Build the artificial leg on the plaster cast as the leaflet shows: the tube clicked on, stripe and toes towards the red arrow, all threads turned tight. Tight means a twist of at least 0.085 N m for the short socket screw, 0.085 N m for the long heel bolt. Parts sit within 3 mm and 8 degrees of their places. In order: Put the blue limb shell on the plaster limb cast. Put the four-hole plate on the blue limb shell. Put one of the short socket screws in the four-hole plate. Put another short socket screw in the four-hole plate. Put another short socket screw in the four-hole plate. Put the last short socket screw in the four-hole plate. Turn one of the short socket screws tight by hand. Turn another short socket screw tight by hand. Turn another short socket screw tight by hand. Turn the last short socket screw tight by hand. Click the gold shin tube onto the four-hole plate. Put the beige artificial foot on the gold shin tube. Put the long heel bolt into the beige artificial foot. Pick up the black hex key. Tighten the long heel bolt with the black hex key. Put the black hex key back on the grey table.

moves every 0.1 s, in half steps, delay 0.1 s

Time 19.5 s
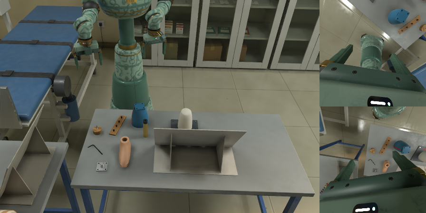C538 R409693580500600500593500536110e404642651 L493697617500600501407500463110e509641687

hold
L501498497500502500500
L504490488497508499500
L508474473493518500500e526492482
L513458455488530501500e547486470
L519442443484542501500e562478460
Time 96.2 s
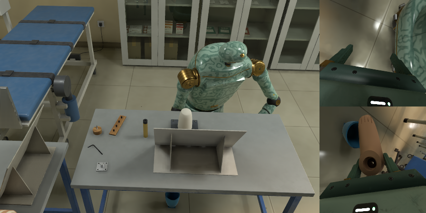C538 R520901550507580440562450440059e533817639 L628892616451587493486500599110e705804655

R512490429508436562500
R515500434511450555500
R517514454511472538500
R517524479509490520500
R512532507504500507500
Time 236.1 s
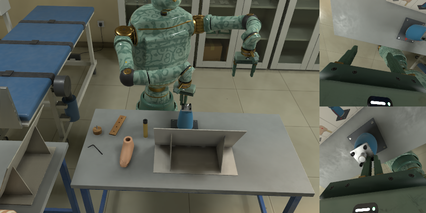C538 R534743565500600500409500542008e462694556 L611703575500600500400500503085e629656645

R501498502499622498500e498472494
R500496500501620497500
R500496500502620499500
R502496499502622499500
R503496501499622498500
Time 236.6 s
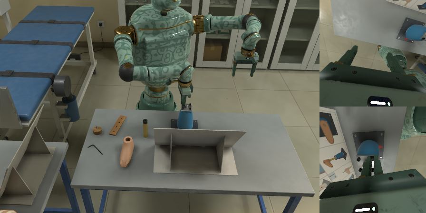C538 R534743565500600500495500600008e462685554 L611703575500600500400500503085e629656645

R501496502499620498500e503472498
R500496500499620498500
R500498500501620497500
R502496499501618497500
R503496501501604497500
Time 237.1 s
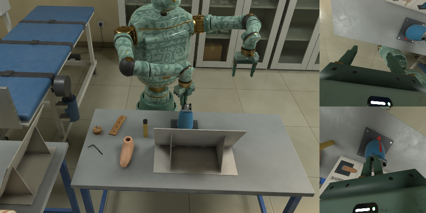C538 R534744565500600500586500551008e463677553 L611703575500600500400500503085e629656645

R503496501500584500510
R500496500499550498509
hold
R498500501
R500498500500498500500
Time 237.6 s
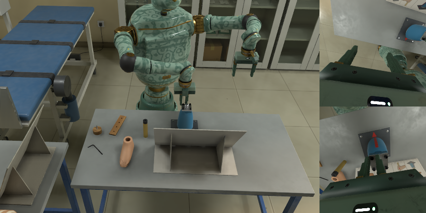C538 R534743565500600500600500503017e464671553 L611703575500600500400500503085e629656645

R501482502500488500500
R499466503500472500500
R497466502500438500500
R498476501500406500500
R498490501499390503500e494532499
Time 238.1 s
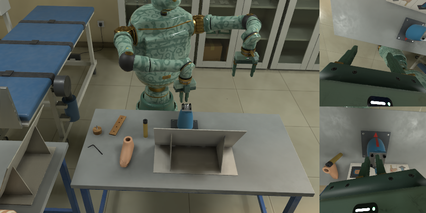C538 R534738565500600500594500534017e463670553 L611703575500600500400500503085e629656645

R500496500498388501500e497538499
R500500500498388501500
R499500503498386501500
R499500503498386501500
R499500503500386500500
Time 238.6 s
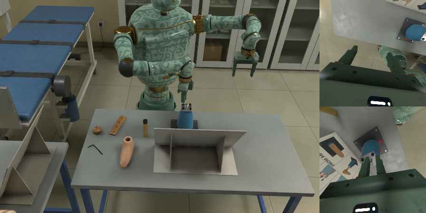C538 R534737565500600500520500598017e462678553 L611703575500600500400500503085e629656645

R498500501500388500500e501540504
R498500501498388501500
R498500501498386501500
R498500501498386501500
R500500500500386500500e503538508
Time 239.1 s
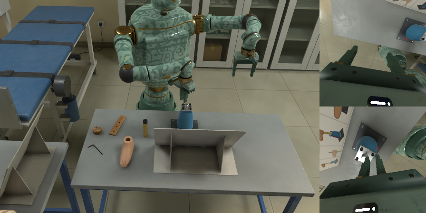C538 R534737565500600500427500568017e462687554 L611703575500600500400500503085e629656645

R499500503500388500500
R498500501500388500500
R498500501498386501500e508534512
R498500501498386501500
R499500503500390500500
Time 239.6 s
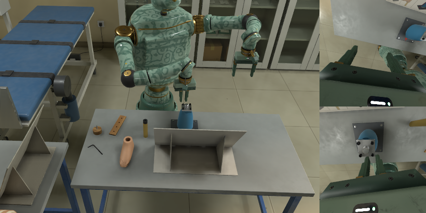C538 R534737565500600500404500473017e463696556 L611703575500600500400500503085e629656645

R500500500500404500500
R500500500499422498500
R499500503499454498500
hold
hold
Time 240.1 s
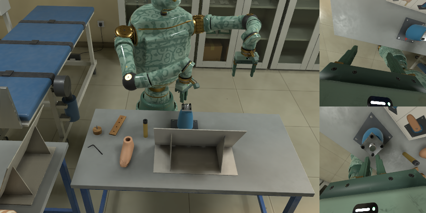C538 R534737565500600500441500419017e464702559 L611703575500600500400500503085e629656645

hold
R500508500
R500518500501500502500
R500528500
R500528500
R500522500
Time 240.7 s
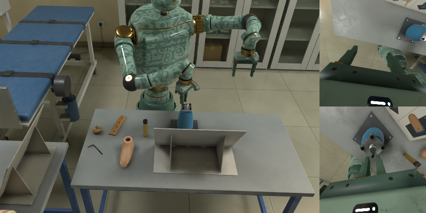C538 R534740565500600501441500419017e465705560 L611703575500600500400500503085e629656645

R500512500
R498506501
R498502501500500500483
hold
R498502501500500500500
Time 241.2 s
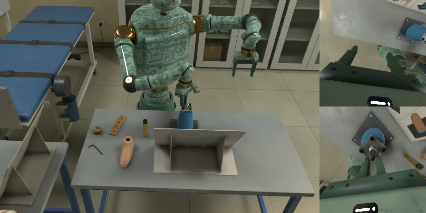C538 R534743565500600501441500419017e465707561 L611703575500600500400500503085e629656645

hold
R498502501500504500500
R498502501500530500500
R498502501500560500500
R500502500500588500500e495480489
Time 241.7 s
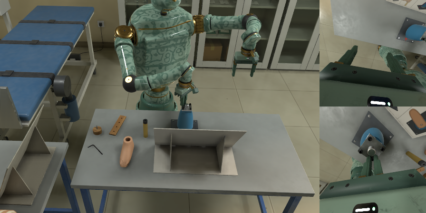C538 R534743565500600500430500428008e464707561 L611703575500600500400500503085e629656645

R500502500500606500500
R500502500500614500500
R500502500500616500500e495472489
R500502500500616500500
R500500500500614500500
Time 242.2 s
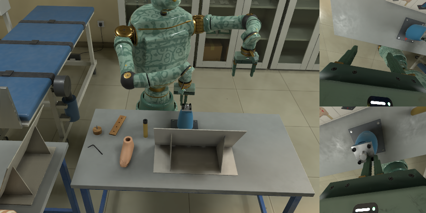C538 R534743565500600500401500516008e463700557 L611703575500600500400500503085e629656645

R500500500500614500500e497474492
R502500499500616500500
R502500499499616498500
R502500499499614498500
R502500499501616497500
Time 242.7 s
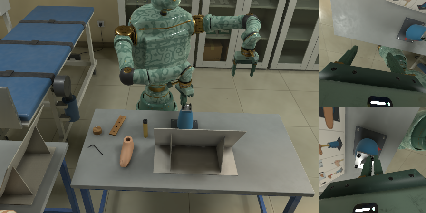C538 R534743565500600500463500593008e462692555 L611703575500600500400500503085e629656645

R502500496502616499500e499476496
R501500497500616500500
R501500497499616498500
R502500499499614498500
R502498499500612500500
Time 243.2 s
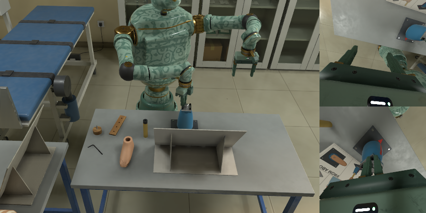C538 R534744565500600500561500579008e462684554 L611703575500600500400500503085e629656645

R500498500500598500500e503478498
R500498500501582497500
R500498500501558497500
R501498502499540498500
R501498502500526500500
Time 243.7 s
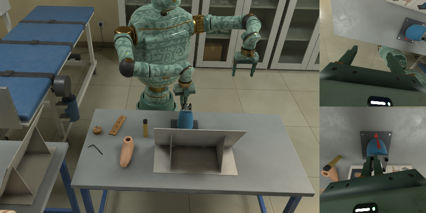C538 R534744564500600500598500519008e463678553 L611703575500600500400500503085e629656645

R501498502500518500500
R500498500500514500500
R500498500499514498500
hold
R501498502500504500500
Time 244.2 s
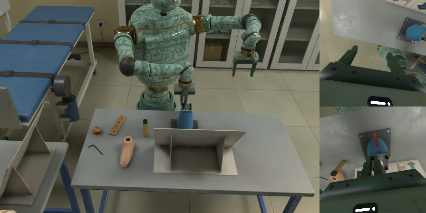C538 R534744564500600499600500504008e463677553 L611703575500600500400500503085e629656645

hold
hold
R500498500502500499510
R500500500502500499508
R500500500
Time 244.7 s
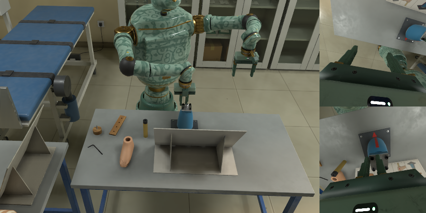C538 R534743564500600500600500503018e463677553 L611703575500600500400500503085e629656645

hold
R501496502
R501488502
R498476501499496498500
R498464501499482498500
R500456500498462501500
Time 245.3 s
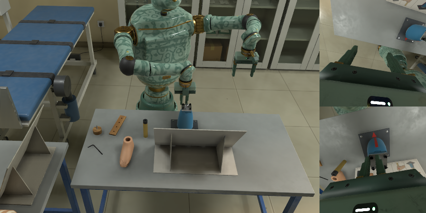C538 R535741564500600500600500504016e463675553 L611703575500600500400500503085e629656645

R502462499499434503500
R502474496501412502500
R503488493500402500500e500530500
R503494491500398500500e501536502
R504498492498396501500e507536503
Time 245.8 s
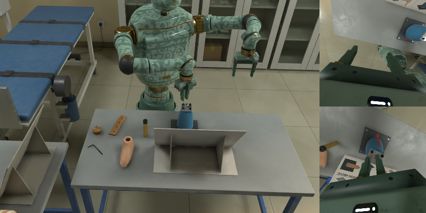C538 R535733563500600500579500561016e462675553 L611703575500600500400500503085e629656645

R507498493498394501500
R507502493498394501500
R506502491500396500500
R504502492500396500500
R505500494498394501500e508538509
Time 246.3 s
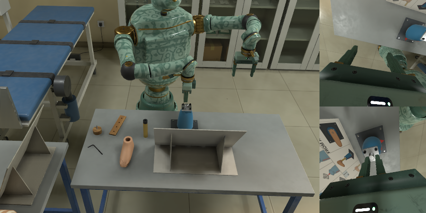C538 R537733561500600500497500600016e464684554 L611703575500600500400500503085e629656645

R505502494497394499500
R505502494500394500500
R507502493500394500500
R507502493498394501500e516536513
R507504493497394499500
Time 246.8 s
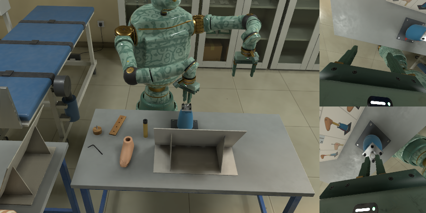C538 R539734559500600501417499555016e467693556 L611703575500600500400500503085e629656645

R509504492500394500500
R509502492500396500500e515518512
R510502490500396500500e514508507
R510504490497400499500e512506507
R510506490499406498500e509502503
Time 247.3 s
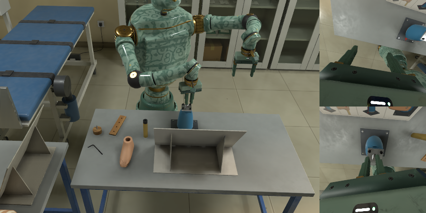C538 R541735556499600501407500464016e471699560 L611703575500600500400500503085e629656645

R509504492499428498500e508504504
R504504495500452500500
R502502499500476500500
hold
hold
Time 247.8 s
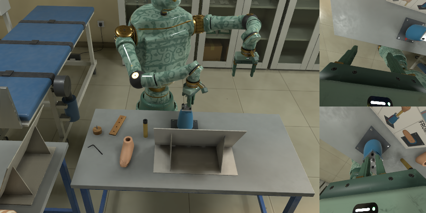C538 R543736554499600501440500420016e474700561 L611703575500600500400500503085e629656645

R501512502
R501524502
R502530499
R502528499
R500518500
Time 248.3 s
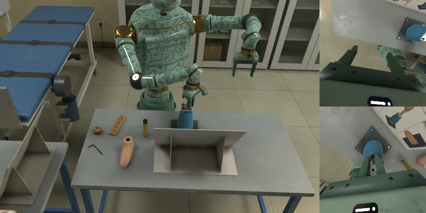C538 R543740554500600501440500420016e474704562 L611703575500600500400500503085e629656645

R498506501497500499484
hold
R500498500500500500500
hold
R501498502500504500500
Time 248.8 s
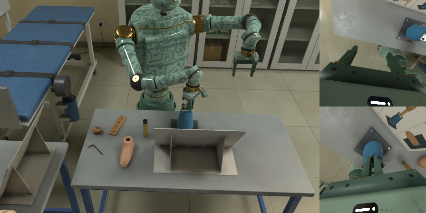C538 R544742554500600500440500420008e474706563 L611703575500600500400500503085e629656645

R499498503500530500500
R498498501500562500500
R500498500500590500500
R500498500500608500500e495480489
R500498500500616500500
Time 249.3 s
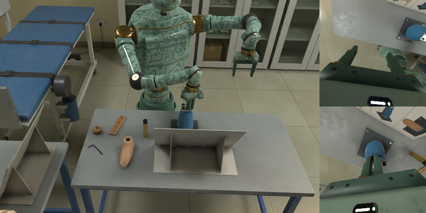C538 R544743554500600500414500449008e473702561 L611703575500600500400500503085e629656645

R500498500500618500500
R500498500499620498500
R500498500499620498500
R500498500500618500500e496478493
R500496500502618499500
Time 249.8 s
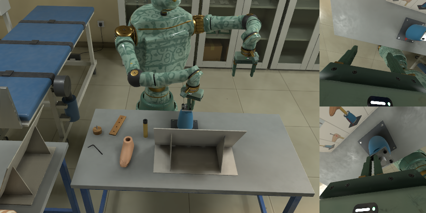C538 R544743554500600500414500550008e471696558 L611703575500600500400500503085e629656645

R500496500500618500500
R500496500500618500500
R500496500499618498500
R500496500499618498500
R500496500501618497500e499478496
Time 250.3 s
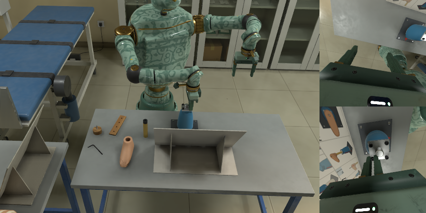C538 R544743554500600500502500600008e471689556 L611703575500600500400500503085e629656645

R500496500502620499500
R502496499502618499500
R502496499500616500500
R501496502499602498500
R500496500499582498510
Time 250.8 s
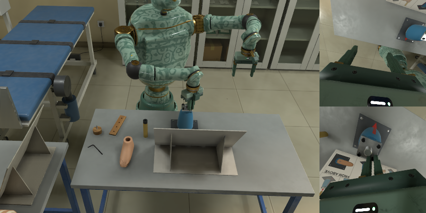C538 R544743554499600500588500547008e471682556 L611703575500600500400500503085e629656645

R500496500499548498509
hold
hold
R498496501
R498482501500488500500
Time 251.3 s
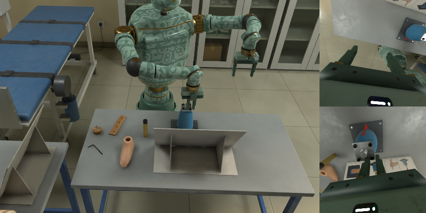C538 R544743554500600499600500510017e471679555 L611703575500600500400500503085e629656645

R499468503500472500500
R499466503500440500500
R498476501500408500500
R498488501501392502500e498528501
R498496501498388501500
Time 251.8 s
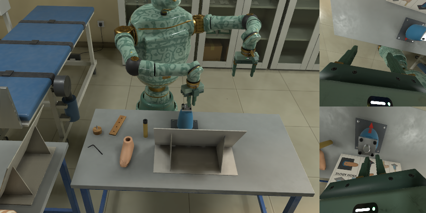C538 R544736554500600500588500548017e470678555 L611703575500600500400500503085e629656645

R500502500498388501500
R500500500498388501500
R498500501498390501500
R498500501498390501500
R499500503500390500500e506534508
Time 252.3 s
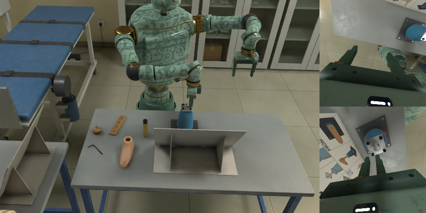C538 R544736554500600500506500600017e471686556 L611703575500600500400500503085e629656645

R499500503500388500500
R499502503498388501500
R498500501498388501500
R498500501498388501500e507532510
R498500501500388500500
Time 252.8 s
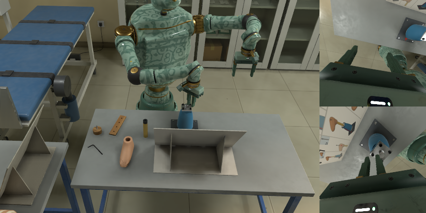C538 R544736554500600500419500559017e472693558 L611703575500600500400500503085e629656645

R499500503500390500500
R500500500500390500500
R500500500500388500500
R498500501500392500500e504514507
R499498503499404498500e498500501
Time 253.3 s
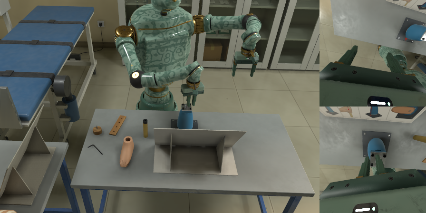C538 R544736554500600501407500463017e474700561 L611703575500600500400500503085e629656645

R498498501499424498500
R498498501500456500500
R501500502500484500500
hold
hold
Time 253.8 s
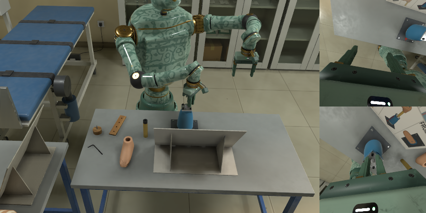C538 R544736554500600501441500419017e474701561 L611703575500600500400500503085e629656645

R498512501
R498524501
R498532501
R498530501498500501500
R498518501
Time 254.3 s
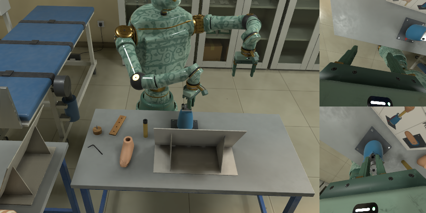C538 R544740554500600501440500420017e474704563 L611703575500600500400500503085e629656645

R500506500500500500483
R500498500
hold
hold
R498498501500504500500
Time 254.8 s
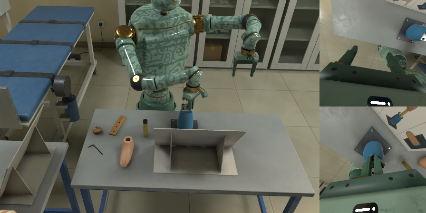C538 R544743554500600500441500420008e474706563 L611703575500600500400500503085e629656645

R498498501500530500500
R500498500500562500500
R500498500500592500500
R500498500499610498500e494480487
R500498500499616498500
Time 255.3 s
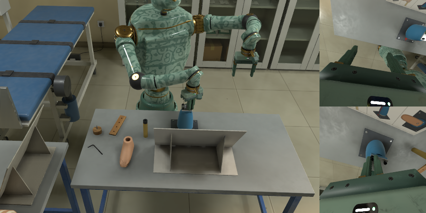C538 R544743554500600500409500458008e473703562 L611703575500600500400500503085e629656645

R500498500500618500500
R500498500500618500500
R500498500500618500500
R500496500500618500500e494478492
R500496500500618500500
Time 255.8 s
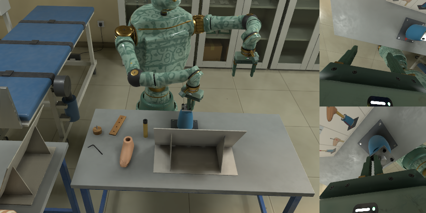C538 R544743554500600500419500559008e471696558 L611703575500600500400500503085e629656645

R500496500499618498500
R500496500499620498500
R500496500502620499500
R500496500502618499500
R501496502500618500500e499476496
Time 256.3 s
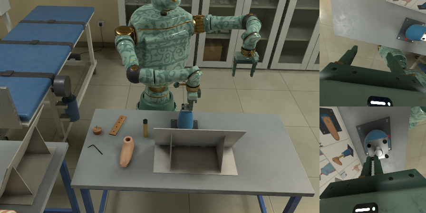C538 R544743554500600501513499599008e471689556 L611703575500600500400500503085e629656645

R501496502500618500500
R500496500499618498500
R500496500501616497500
R500496500501602497500
R500496500502582499510
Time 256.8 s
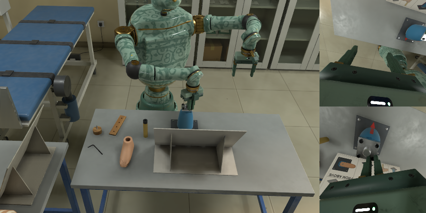C538 R544743554500600500592500538008e471682555 L611703575500600500400500503085e629656645

R501496502500548500508
hold
hold
R498498501
R498482501500488500500
